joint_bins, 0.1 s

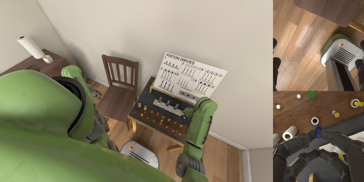R joints -2 -4 26 90 121 146 56, 462 -185 93, 0 0 -100, 38 93 0, 2, tips 18 -9 147, 18 10 147, -18 6 146, -18 -6 146. L joints 60 -36 88 59 57 -143 117, 259 504 185, 0 0 -100, 51 -86 0, 126, tips 18 74 147, 18 -74 147, -18 -74 147, -18 74 147. Torso joints 757. Base. Camera 94 34 823, 49 26 -84, 47 -88 0

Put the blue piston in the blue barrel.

121 132 139 118 115 143 121 0 128 128 128 128 128 128 128 128 128 128 128 128 128 128 128 128 128 128 128 255 128 128 128 128 128 128 128 128 128 128 128 128 128 128 128 128
